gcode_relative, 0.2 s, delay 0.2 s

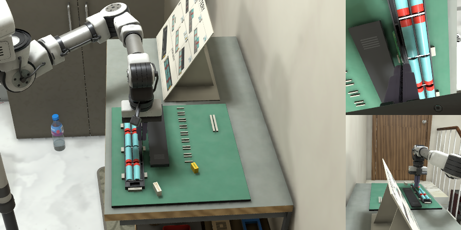R 525 -297 67, 2 4 -100, -93 36 0, 2. Camera 55 -1405 1115, 36 69 -63, 90 -44 2

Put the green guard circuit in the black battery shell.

G91 G1 X0.0 Y0.0 Z0.0 A0.0 B0.0 C0.0 S0.1
